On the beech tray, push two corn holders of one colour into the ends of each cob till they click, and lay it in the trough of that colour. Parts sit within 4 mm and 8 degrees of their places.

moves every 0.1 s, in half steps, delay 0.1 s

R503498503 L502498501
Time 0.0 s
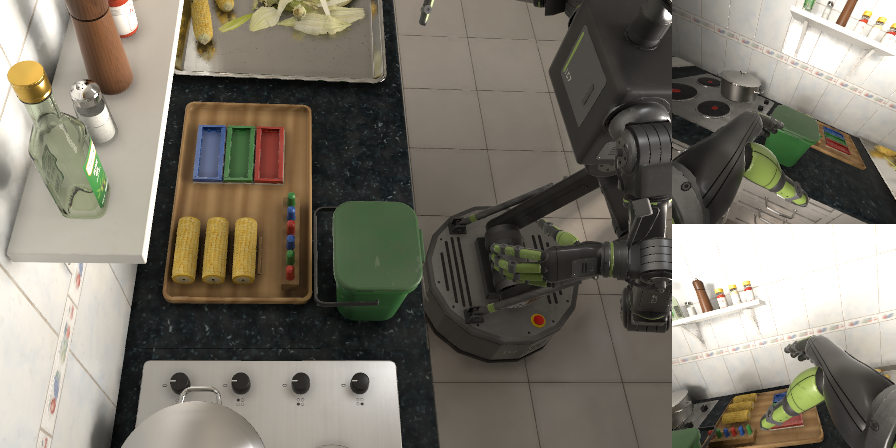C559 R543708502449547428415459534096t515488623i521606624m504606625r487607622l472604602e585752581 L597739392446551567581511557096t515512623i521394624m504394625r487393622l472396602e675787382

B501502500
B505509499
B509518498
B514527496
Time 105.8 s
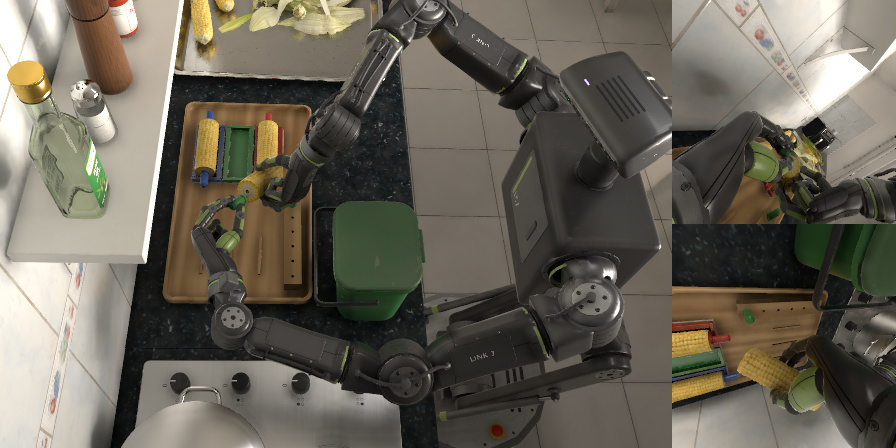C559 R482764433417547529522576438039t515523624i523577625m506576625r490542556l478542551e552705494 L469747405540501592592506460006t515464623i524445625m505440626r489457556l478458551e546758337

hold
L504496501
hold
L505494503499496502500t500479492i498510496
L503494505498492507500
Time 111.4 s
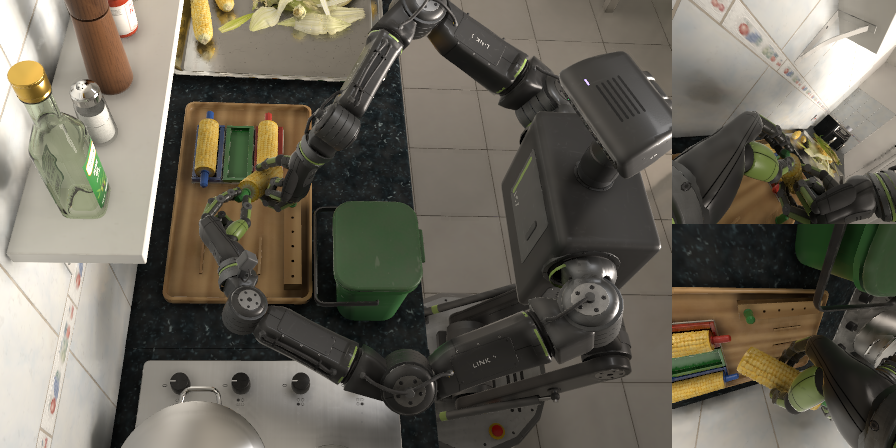C559 R482764433417548529522576438039t516523624i524578625m506577625r490543556l478542551e552705494 L471749411534513593593510465006t514464624i523446625m504441625r489457556l478458551e548760333

Lt500504500i500495500m499496500
L505498503t500505500i500491500m500495500r500501502l500501501
Lt501505500i500491500m501495500r501503503l501503503
Lt501502500i500495500m502499500r500502506l501502505
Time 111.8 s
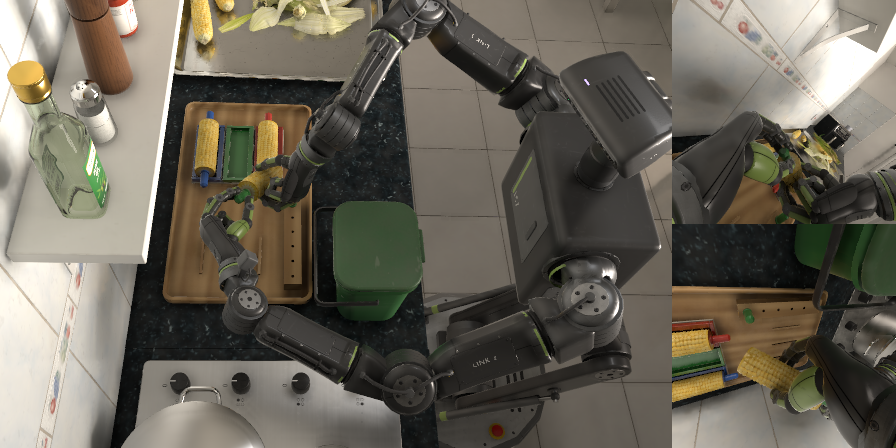C559 R482764433417547529522576438039t515523624i523578625m506577625r490543556l478542551e552705494 L472749411534513593593510465015t514469624i523441625m503437625r489457556l478459551e548760333

Lm502500500r500501504
L504496501492500502500m502501500r500500503
L505496503481502505500r500500502l500499503
L503496505473504509500r500500502
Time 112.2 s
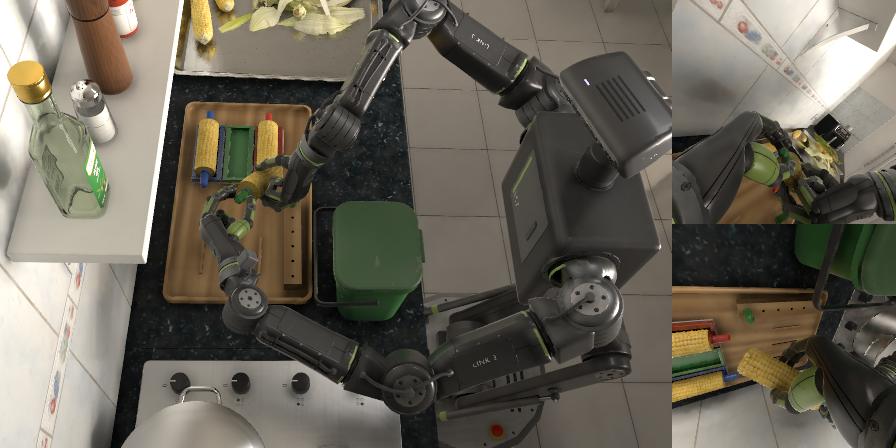C559 R482764433417547529522576438039t515523624i523578625m506577625r490543556l478542551e552705494 L472749411534514593593510465020t515471624i523436625m505435625r490459561l478461555e548759333

L504494507470504510500r500500502l500500503
L504496507470504510500t500498500m500502499r500500503l501501502
L506496507470504510500t501491498i500503499m500505498r500500501l501501500
L505496505475504509500t500497499i500501500m500502499r500500502l501500501
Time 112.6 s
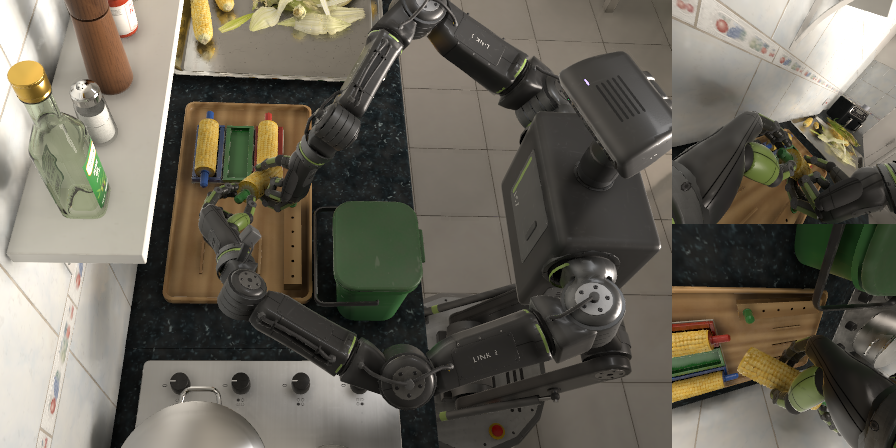C559 R482764433417547529522576438039t515523624i523578625m506577625r490543556l478542551e552705494 L472749412535536586591507460019t515470624i523436625m506436625r490460564l478461559e546751333

Lt501491498i500504499m500504499r500500499l500500498
Lt501490497i499505499m500505498r500500497l500500497
Ll501500497
Lt501485494i499506498m499510496r500500497l501499497
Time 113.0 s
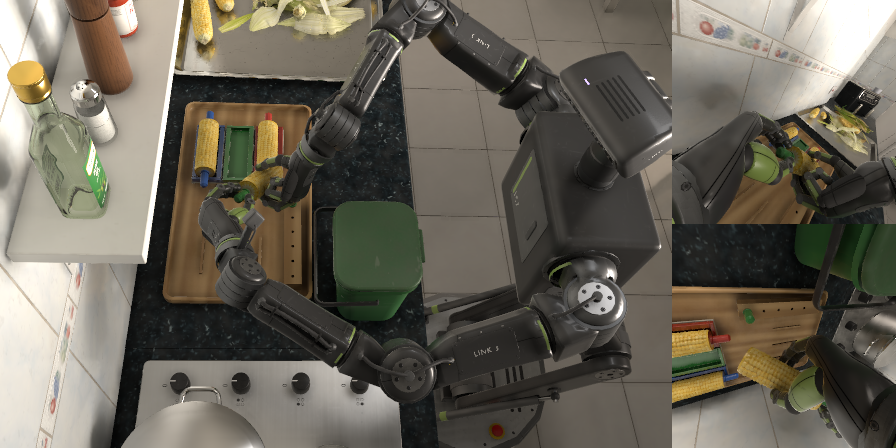C559 R482764433417547529522576438039t515523624i523578625m506577625r490543556l478542551e552705494 L472750413535547581590506458012t516465623i523439624m506438624r490460565l479461558e545747334

Lt502480491i499508497m499513494r500500497
L505500503t501480491m499514494l500500498
L506506509t501480492i499508497m499515494r500499497l500500498
L510512516499502498500t500487496i499505499m500512496l500500498
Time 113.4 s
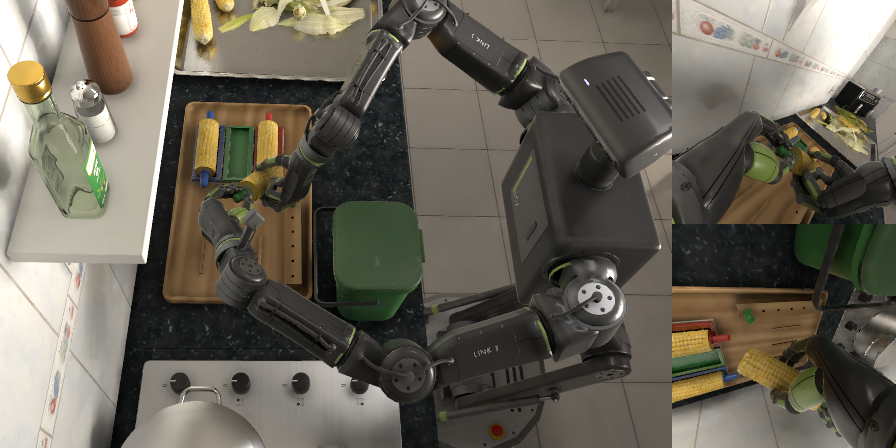C559 R482764433417547529522576438039t515523624i523578625m506577625r490543556l478542551e552705494 L472750413535547581590506458006t517462622i523443623m506438624r490460560l479460555e545747334

L512518522499504498500r500499497l500499498
L515522527499504496500t499484494i499505498m500512495l500499498
L518524530499504496500t498481491i499507497m499513494r500499498
L518524530t498479491l500499499
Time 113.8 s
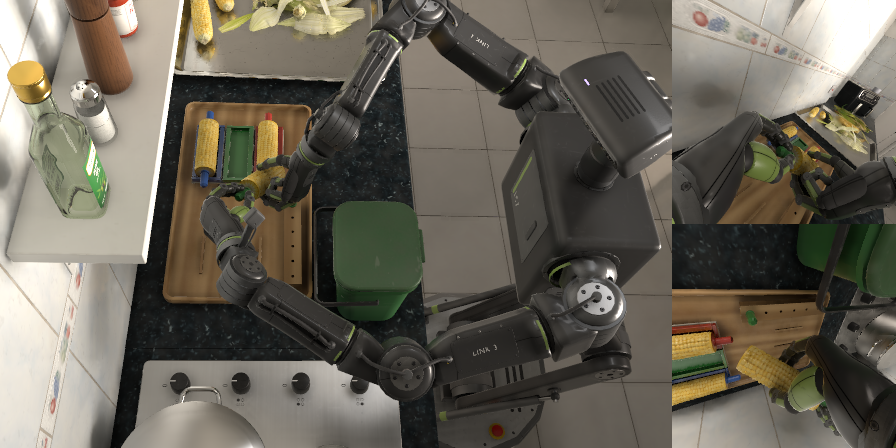C559 R482765434418548530522576439039t518524624i524578625m507577625r490543556l478542551e552706495 L472752415536546581590505457006t518462623i523444624m506440624r490459557l478459552e545749335

Rt498529490m499485496 L516520523499504498500t498479491i499508497m499515494r499499499
Rt500530489m499484495 L515516519m500515494r499499499
hold
L513508511t500479491m500514495r500499500
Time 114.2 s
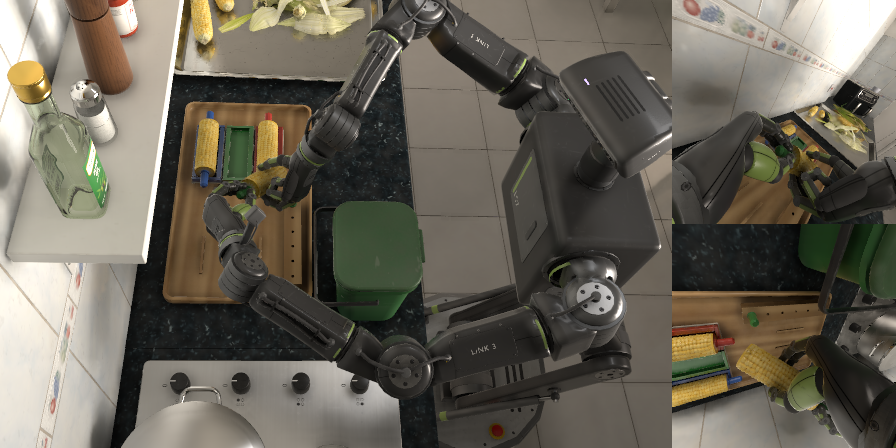C559 R482766434418548530522576439039t519524624i525579625m507578625r490543556l478542551e552706495 L473754417536546581590505457004t518461622i523444623m505439624r490458556l478458551e545750336

L510498499498502501500e499492498
L505488488499500502500
L502484483499498502500
L500486485
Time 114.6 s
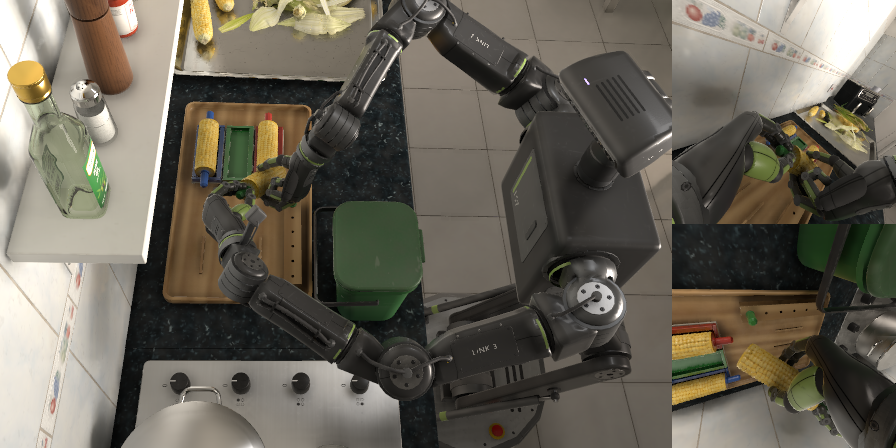C559 R482765434417548530522576439039t519524624i524579625m507578625r490543556l478542551e552705494 L473752416536546581590506457004t519460622i523444623m505439625r490457556l478458551e545748334

L500490492t500479491i498509497m501516494
Lt499485494i499506498m501512495
Rt504530489 Lt499486495i499505499
L504494499
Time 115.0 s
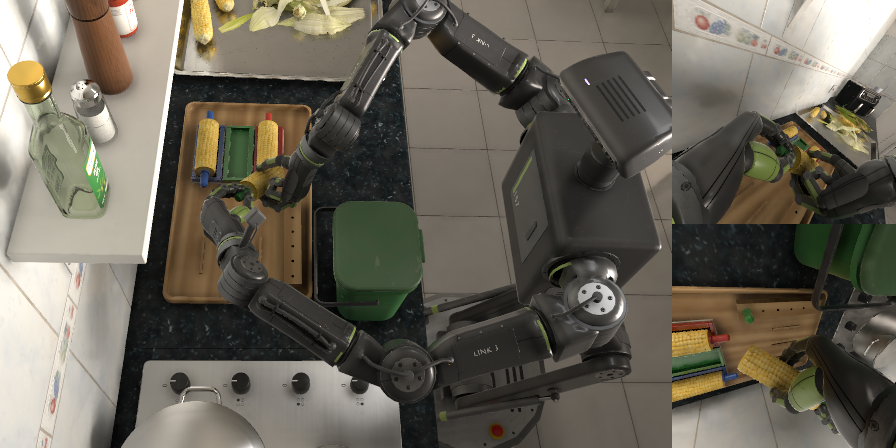C559 R482764433417547529522576438039t516524624i524579625m506578625r490543556l478542551e552705494 L472751414535547581590506458004t519461623i523444624m506439625r490457556l478458551e545747334

Lt499492497i499502499m500506498
L504498499t500499499i500500499m500500501
Lt500502500i500498500m500498500
Lt500504500i500496500m500496500
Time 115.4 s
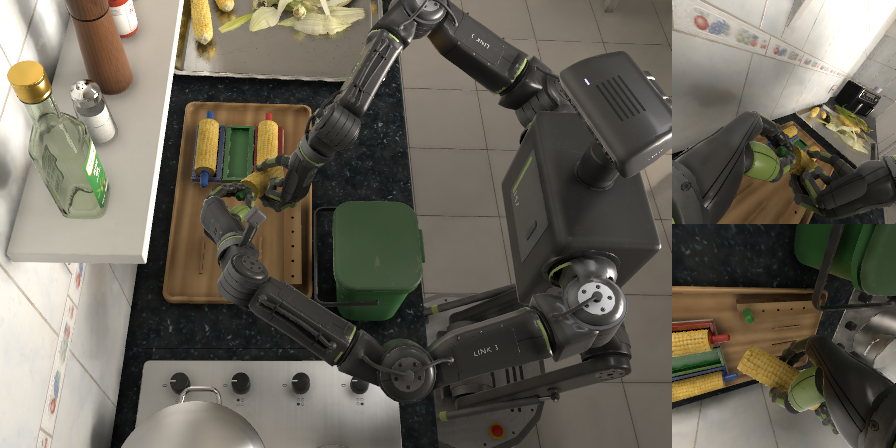C559 R482764433417547529522576438039t517524624i524579625m506578625r490543556l478542551e552705494 L473751414535547581590506458005t519462623i523444624m506439625r490457556l478458551e545747334

Lt499508500i500492500m500493499r500501502l500501501
Rt505530489 L504498501t497509501i500490501m500493500r500500504l501503503
Li500490501m500497500r500501503l501502505
L501492496i500496501r500502506l501501503
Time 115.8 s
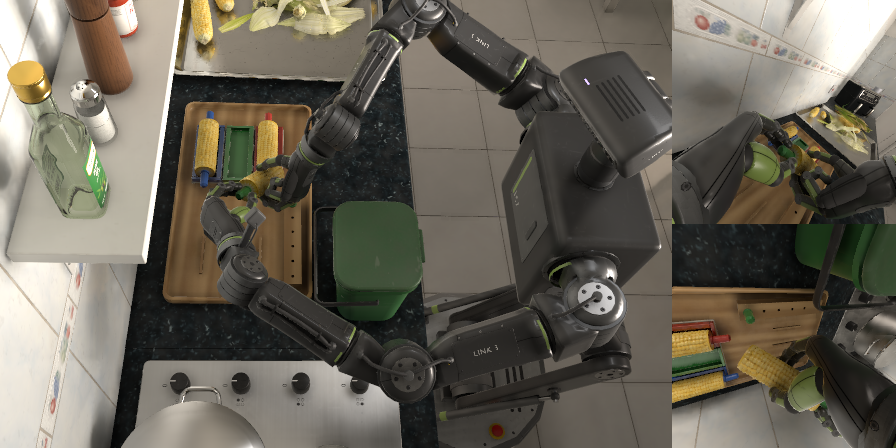C559 R482764433417547529522576438039t519524624i524579625m506577625r490543556l478542551e552705494 L473751414535547581590506458020t518470623i524436624m506432625r490458558l478460552e545748334

L495484483t498502500m500502500r500502505l500500502
L491476473t499501500i500502500r500500503l500500502
L489472466r500500502
R503492510498504499500t500530489m499485496 L499482473495500503500r500500502
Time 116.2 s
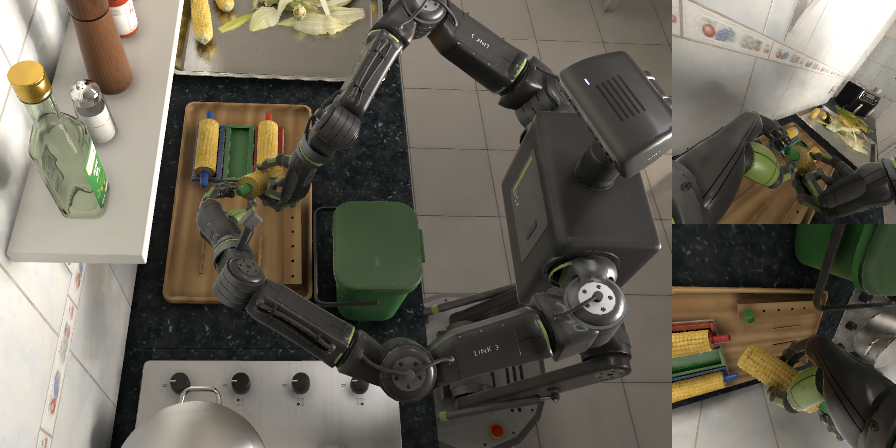C559 R482764433417547529522576438039t521524624i523579625m506577625r490543556l478542551e552705494 L471748411535547581590506458026t515473624i524432625m506433625r490460564l478461556e544746334

R503484528495510495500 L516502492486502508500l501500502
R505474550492518492500e518492528 L536526518478504510500
R506466569487524489500e522492536 L550544543472504511500r500500501
R506460579484528488500e525496541 L557554560470504512500l500500501
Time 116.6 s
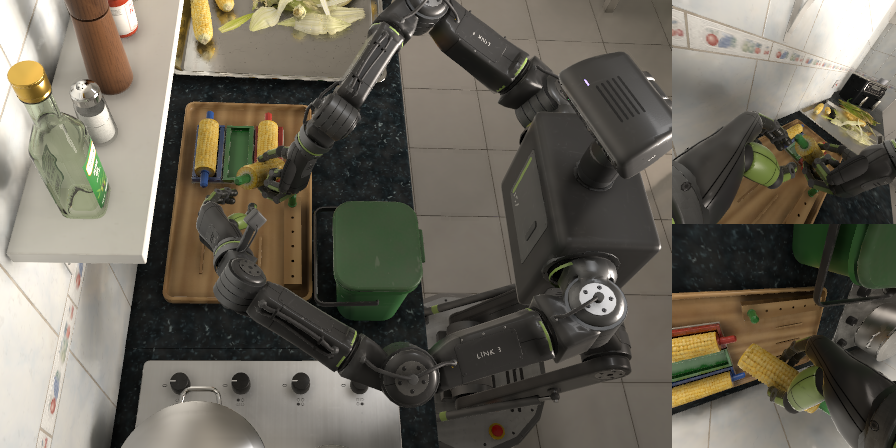C559 R482761439421551533520573434039t520524624i523579625m506577625r490543556l478542551e554704498 L473749408534555576590506456026t515474624i524433625m506433625r490460565l479461558e545744331

R505460583484530486500e525500541 L558556565471504514500l500500501
R503462582484530486500e522502536 L558556563471504514500
R503464574486528487500e518502528 L555552562470504512500
R505474550491520490500e511502518 L552548557472504511500
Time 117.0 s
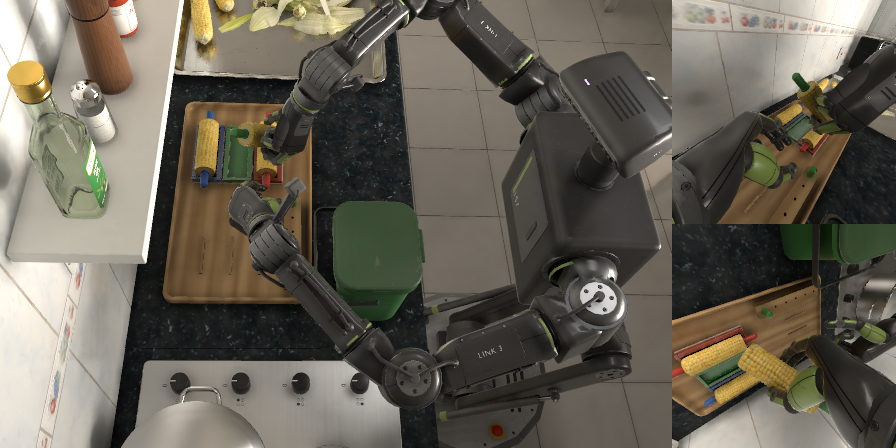C559 R483754456435563542511562423039t520524624i523579625m506577625r490543556l478542551e560704507 L485762421530574561588504452026t515474624i524433625m506433625r490460566l479461559e546743329

R504486522e503500505 L546544548476504510500
Rt499530489 L539536537480504509500
L532530529484502508500e492488525
L523518519491502504500e493488520
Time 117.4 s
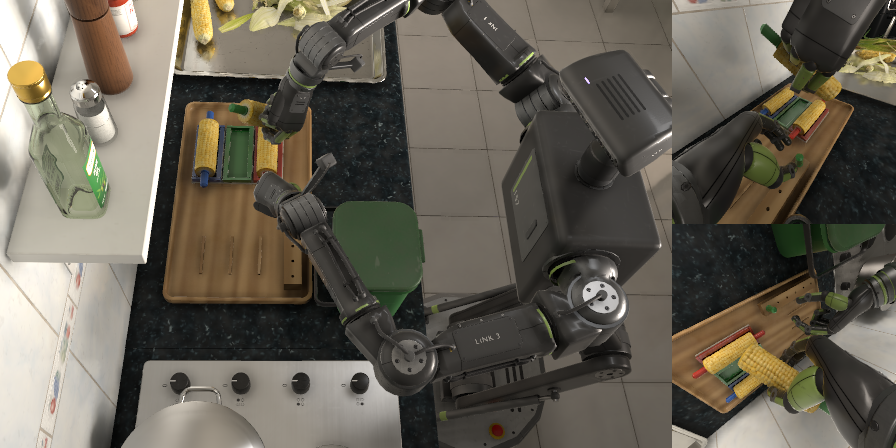C559 R483751464442568544507559419039t520524624i523579625m506577625r490543556l478542551e562704510 L494773432526586545586501449026t515474624i524433625m506433625r490460566l479461559e544740334

L512506507
L504500501498500501500
hold
hold
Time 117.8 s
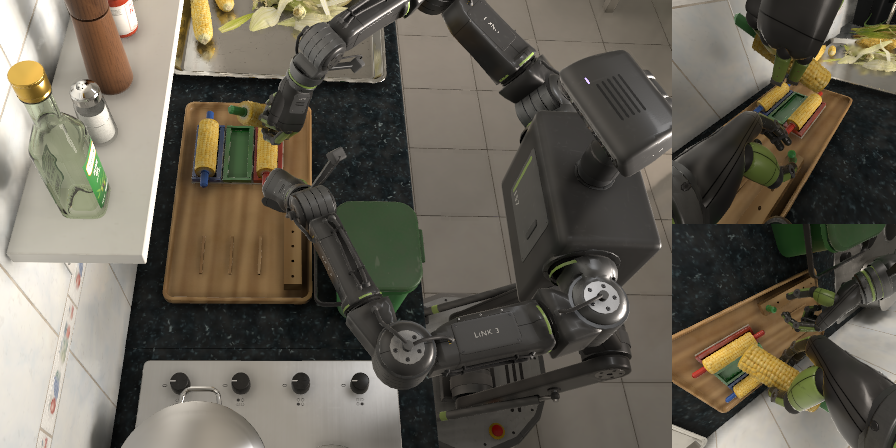C559 R483751464442568545507559420039t519524624i523579625m505577625r490543556l478542551e562704510 L496776435524588540586500449026t515474624i524433625m506433625r490460566l479461559e543738336

hold
hold
R503496495 L501498496
hold
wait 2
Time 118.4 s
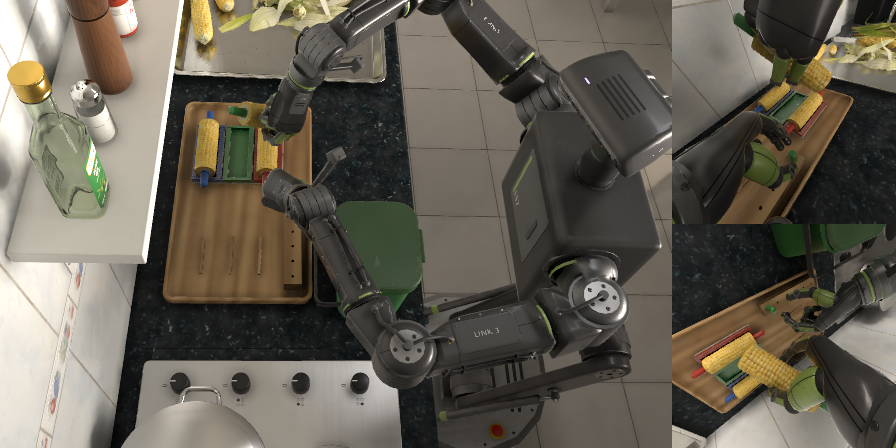C559 R483751463442568545507559420039t519524624i523579625m505577625r490543556l478542551e562703510 L496776434524588540586500449026t515474624i524433625m506433625r490460566l479461559e543738336

Le500492500
Le498474501
Re499498498 Le501460502
Le501454504
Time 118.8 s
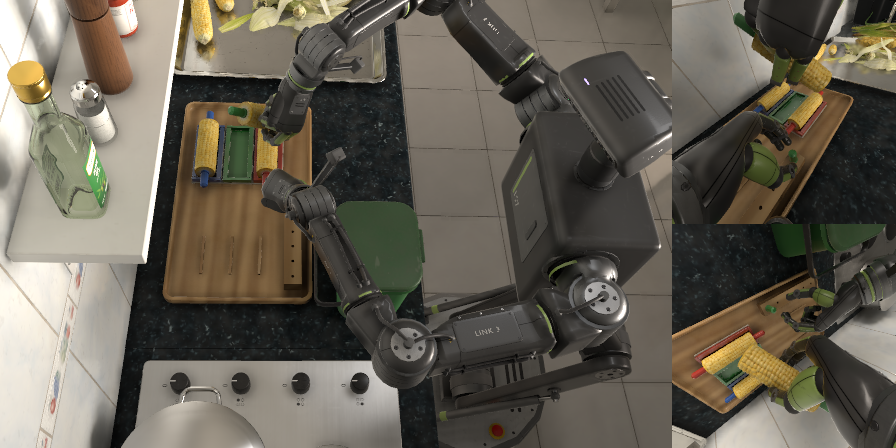C559 R483751463442568545507559420039t519524624i523579625m505577625r490543556l478542551e562704510 L496776434524588540586500449026t515474624i524433625m506433625r490460566l479461559e543735336

L503500497e502458506
Le502462508
L503498497
hold
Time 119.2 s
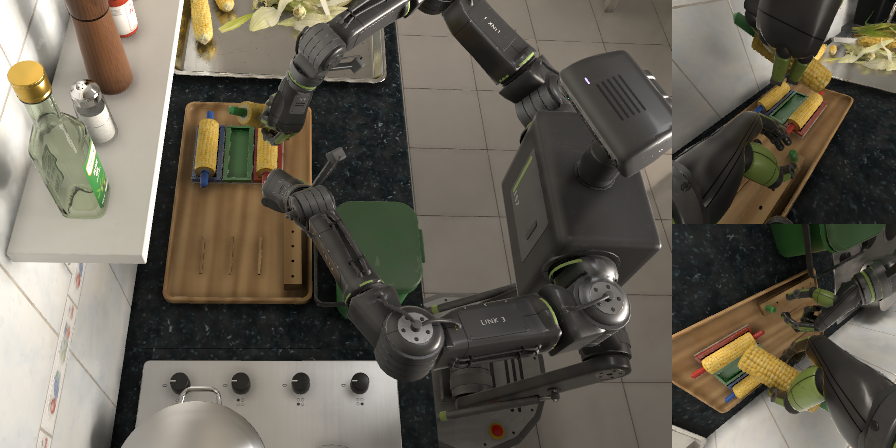C559 R483751463442568545507559420039t519524624i523579625m505577625r490543556l478542551e562703510 L496776435524588540586500449026t515474624i524433625m506433625r490460566l479461559e543726337

hold
hold
R513498493492514494500 L496516516
R524502488484526488500 L492534531
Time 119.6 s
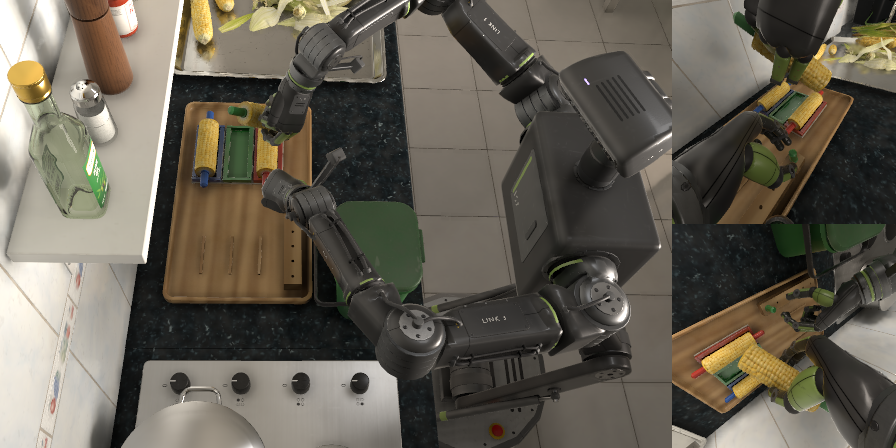C559 R483751463443569545507558419039t519524624i523579625m505577625r490543556l478542551e562703510 L496776435524588540586500449026t515474624i524433625m506433625r490460566l479461559e544725337

R528502487481532484500 L495546528
R528502489483532484500 L497544513t500496500i500504500m500505500
R528500487483532484500 L501536502e497518511
R529500486483530484500 L503524497m500505500
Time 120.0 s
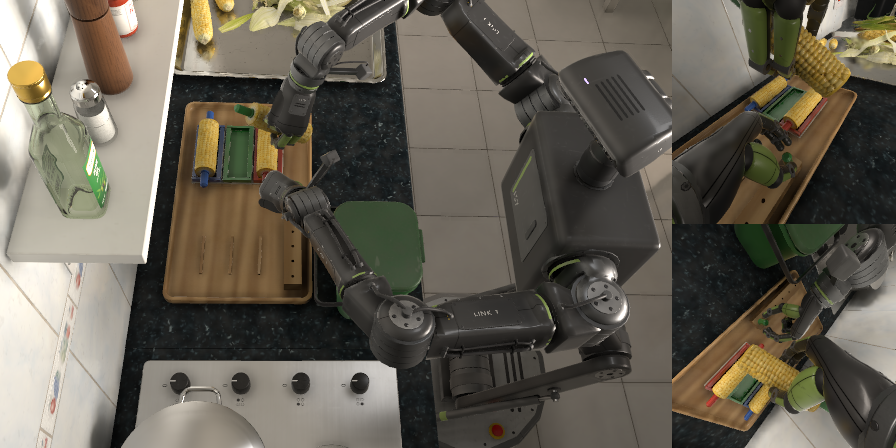C559 R489753461462580546493548412039t519524624i523579625m505577625r490543556l478542551e562704509 L494786440524588540586500449022t515472624i524435625m506435625r490460566l479461559e542731343

R530500488483530484500 L503512497t500497500i500504500m500505500
R529502490481532484500 Lt500497500i500504500m500505500
R527502491482532486500e503500505 Lt500497500i500504500m500505500
R527502491484532486500e505498505 Lt499501500i500504500m500501500
